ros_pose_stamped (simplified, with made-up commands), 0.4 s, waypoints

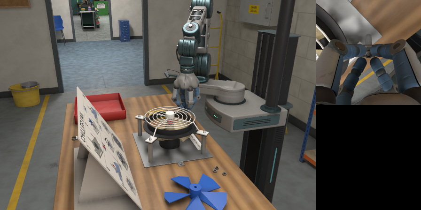R 324 92 121, 0 0 -100, -100 0 0, 17, tips 0 -18 157, 18 0 157, 0 18 157, -18 0 157. Base. Camera 723 1159 597, -23 -90 -38, -97 25 -1
pose: {position: {x: 0.3237, y: 0.0915, z: 0.1208}, orientation: {x: 0.705, y: -0.709, z: 0.000, w: 0.000}}
gripper: {position: 0.0168}
thumb: {thumb_x: 0.0000, thumb_y: -0.0183, thumb_z: 0.1573}
index: {index_x: 0.0182, index_y: 0.0000, index_z: 0.1572}
middle: {middle_x: 0.0000, middle_y: 0.0176, middle_z: 0.1569}
ring: {ring_x: -0.0180, ring_y: 0.0000, ring_z: 0.1572}
base: {forward: 0.0000, left: 0.0000, turn_left: 0.000}

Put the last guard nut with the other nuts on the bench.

pose: {position: {x: 0.3234, y: 0.0912, z: 0.1164}, orientation: {x: 0.706, y: -0.708, z: 0.000, w: 0.000}}
gripper: {position: 0.0171}
thumb: {thumb_x: 0.0000, thumb_y: -0.0180, thumb_z: 0.1574}
index: {index_x: 0.0185, index_y: 0.0000, index_z: 0.1570}
middle: {middle_x: 0.0000, middle_y: 0.0175, middle_z: 0.1566}
ring: {ring_x: -0.0183, ring_y: 0.0000, ring_z: 0.1568}
